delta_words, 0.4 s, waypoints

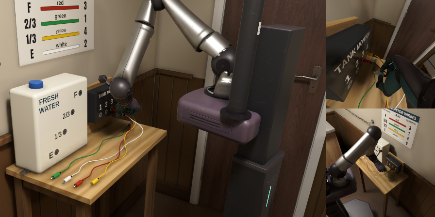R -132 525 1273, -28 92 29, 53 -10 84, 0, tips 17 36 106, 18 57 108, 7 45 63, -10 43 56, -22 42 51. Base. Camera 1420, 3 35 94, 100 -8 0

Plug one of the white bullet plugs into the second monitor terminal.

R left 8 down 2 away 1 ccw 6 tipright 1t502513493i503487493m500500500r499500501l500500500 B500500500
